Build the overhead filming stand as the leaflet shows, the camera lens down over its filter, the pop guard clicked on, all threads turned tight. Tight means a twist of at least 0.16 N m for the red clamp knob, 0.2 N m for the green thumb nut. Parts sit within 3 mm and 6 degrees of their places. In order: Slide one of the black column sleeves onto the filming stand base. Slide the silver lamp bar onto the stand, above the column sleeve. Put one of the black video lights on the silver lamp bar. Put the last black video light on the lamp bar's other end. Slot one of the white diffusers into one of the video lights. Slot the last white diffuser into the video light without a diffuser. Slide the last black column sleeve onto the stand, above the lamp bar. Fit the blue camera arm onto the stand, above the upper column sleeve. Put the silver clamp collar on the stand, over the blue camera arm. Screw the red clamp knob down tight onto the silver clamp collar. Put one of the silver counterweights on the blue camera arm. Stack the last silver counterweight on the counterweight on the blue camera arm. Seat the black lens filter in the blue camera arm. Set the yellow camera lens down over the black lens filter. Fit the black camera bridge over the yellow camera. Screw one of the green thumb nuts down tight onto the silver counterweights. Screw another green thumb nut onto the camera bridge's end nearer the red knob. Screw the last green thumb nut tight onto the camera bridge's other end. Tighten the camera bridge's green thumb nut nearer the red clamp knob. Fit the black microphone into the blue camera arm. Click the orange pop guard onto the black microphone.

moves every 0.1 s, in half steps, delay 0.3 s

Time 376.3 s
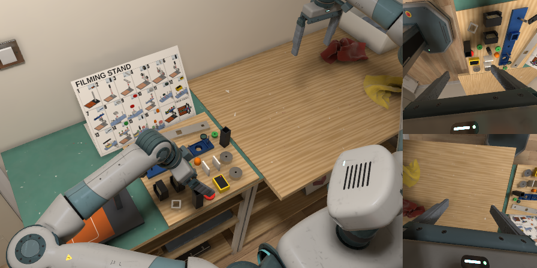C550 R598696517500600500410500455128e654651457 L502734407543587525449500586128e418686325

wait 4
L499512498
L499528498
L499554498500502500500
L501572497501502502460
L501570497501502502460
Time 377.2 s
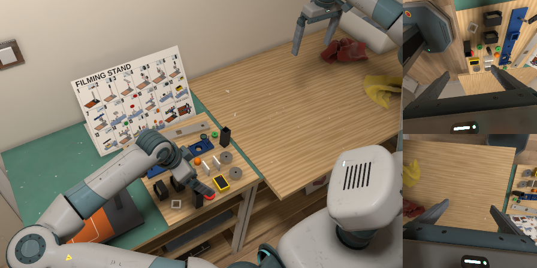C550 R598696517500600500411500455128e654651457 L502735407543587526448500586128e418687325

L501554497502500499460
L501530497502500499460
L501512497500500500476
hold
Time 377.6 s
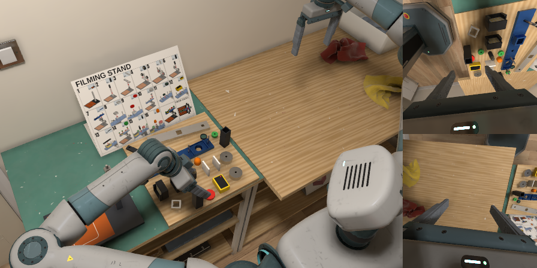C550 R598696517500600500411500455128e654651457 L502746407543587525449500586074e417693325

hold
hold
L504498498
L504502498
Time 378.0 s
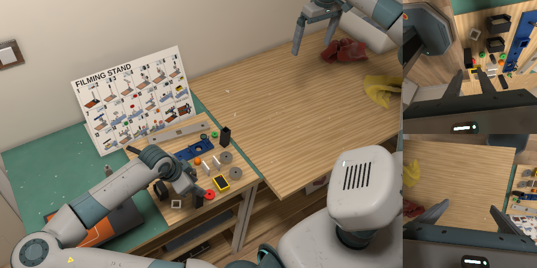C550 R598696517500600500411500455128e654651457 L501749407543587525449500586043e417694325

L504512498
L503526497
L501544497
L501556497e502526504
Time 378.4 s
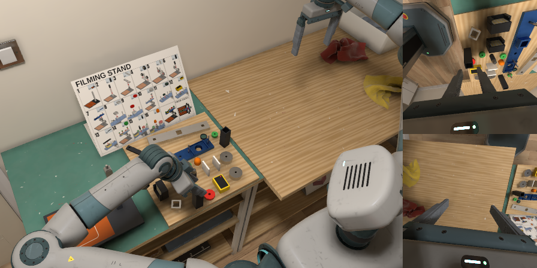C550 R598696517500600500411500455128e654651457 L502750407543587525449500586043e417694325

L499556498e502520504
L501546497e501518502
L501528497
hold
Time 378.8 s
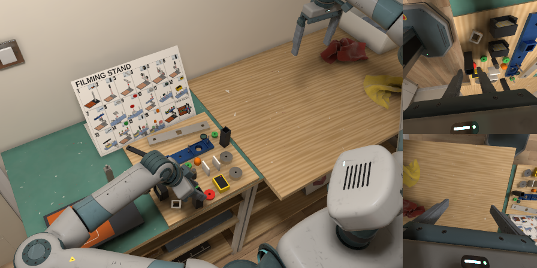C550 R598696517500600500411500455128e654651457 L502758407543587525450500586043e417698325

hold
hold
L501500497501500502460
L501500497501500502460
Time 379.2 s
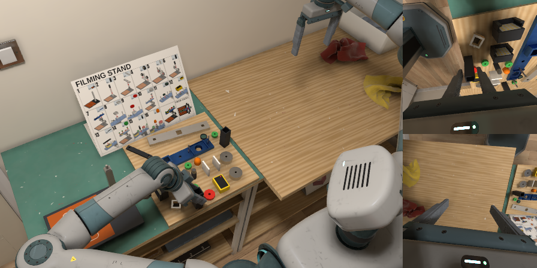C550 R598696517500600500411500455128e654651457 L502762407543587525449500586043e417699325

L501498497500500500471
L500498500500500500500
hold
hold
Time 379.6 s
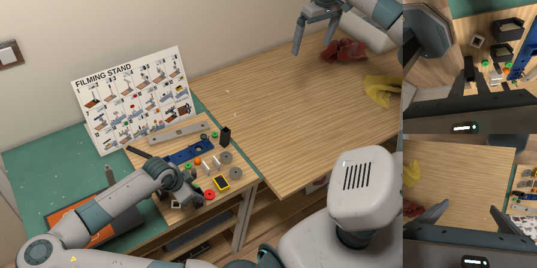C550 R598696517500600500411500455128e654651457 L502762407543587525449500586027e417699325

hold
L499486498
L495472498
L479446496
L460424497
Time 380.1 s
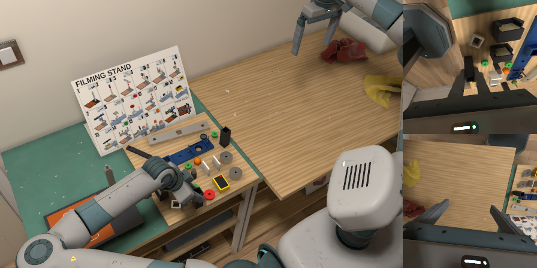C550 R598696517500600500411500455128e654651457 L502762407543587525449500586027e417699325

L438408495
L424402495
L413402495
L411402494
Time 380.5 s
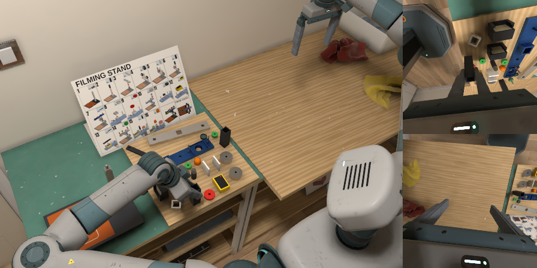C550 R598696517500600500411500455128e654651457 L497753407543587526449499586027e417694321

L409402494500498500500e501470465
L409402494e501470471
L407402495e502470478
L406404493e502472484
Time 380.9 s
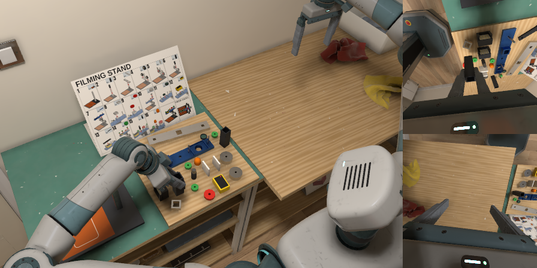C550 R598696517500600500410500455128e654651457 L482736406543587526449500586027e416689312

L406404493500500500500
L406406493
L404408494
L403412495
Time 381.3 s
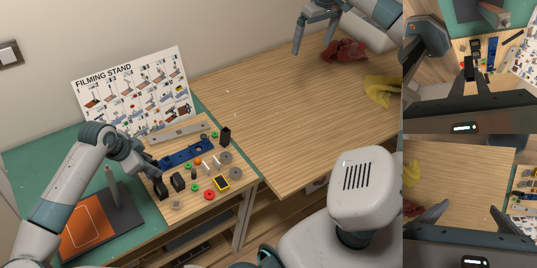C550 R598696517500600500411500455128e654651457 L466719405543587526449500586027e417684308

L403430495500498500500
L407454495
L425480496e502490510
L446496496
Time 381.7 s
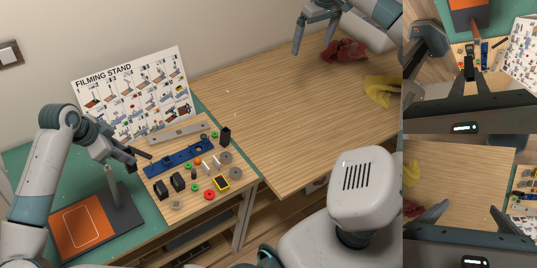C550 R598696517500600500411500455128e654651457 L449703404544586526449500586027e417680309

L471504499
L488502498
hold
hold
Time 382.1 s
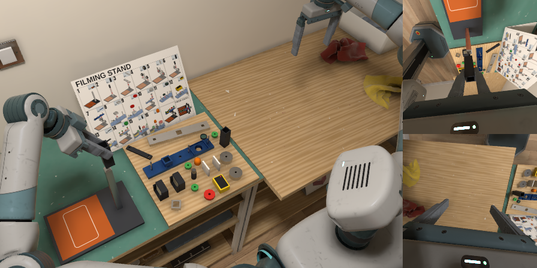C550 R598696517500600500411500455128e654651457 L436700404544586526448500586027e417679310

hold
L502498499
L502502499
L503510501501498502500
L504514500
L504518498
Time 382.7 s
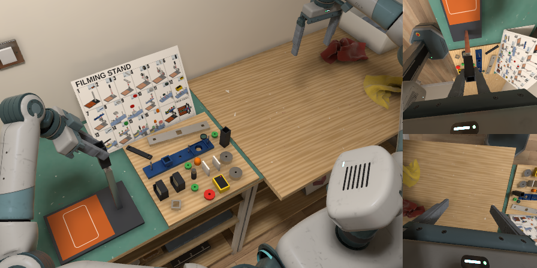C550 R598696517500600500411500455128e654651457 L435700404543586526448500585027e417679310

L504516498
L502516499
L502516499
L502516499
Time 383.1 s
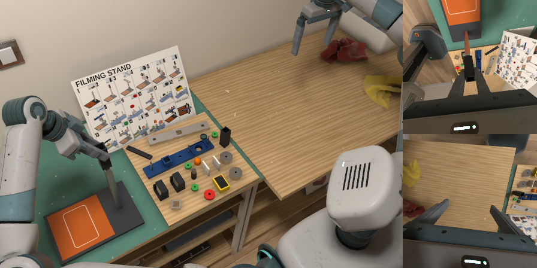C550 R598696517500600500411500455128e654651457 L435703404542587527447499585027e417681309

L503522497
L503530497
L501544497
L499560498
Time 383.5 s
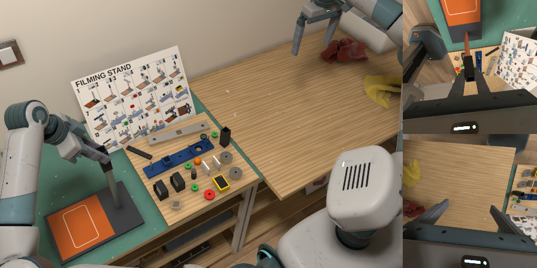C550 R598696517500600500411500455128e654651457 L435706404542587527447499585027e417682308

L501572497
L501580497e498522490
L499584498
L501584497
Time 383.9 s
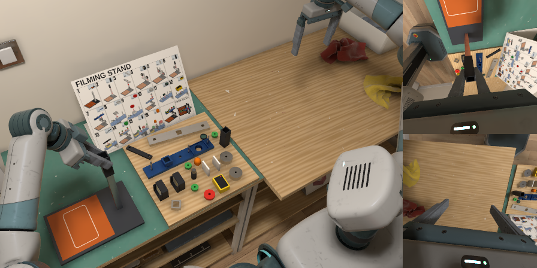C550 R598696517500600500410500455128e654651457 L435715404543586527447499585027e416686306

L499584498
L499584498
L499584498
L499582498
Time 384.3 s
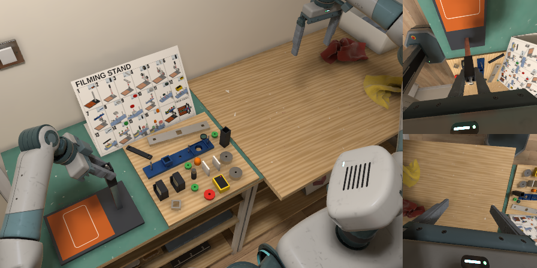C550 R598696517500600500411500455128e654651457 L436729404543586527447499585027e416691303

L501582497
L501584497e499520503
L501580497e500516504
L501576497
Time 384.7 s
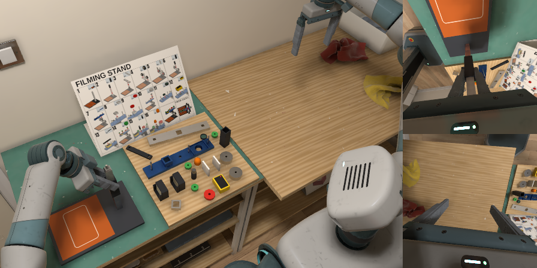C550 R598696517500600500410500455128e654651457 L436744404543586527448500585027e416695301

L499560498
L501544497
L499526498
hold
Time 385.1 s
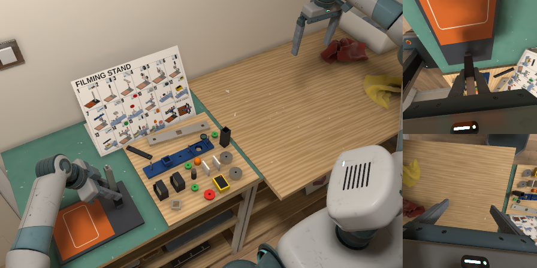C550 R598696517500600500411500455128e654651457 L436758404543586527448500585027e416698301

hold
hold
hold
L499502498498500501513
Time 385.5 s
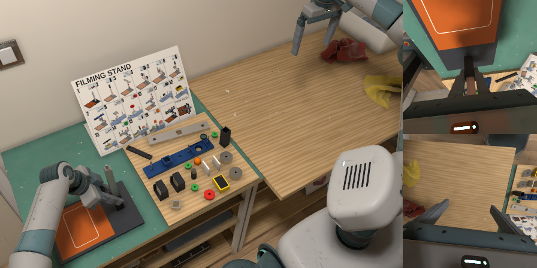C550 R598696517500600500411500455128e654651457 L436763404543586527447499585027e416699301

hold
hold
hold
hold
hold
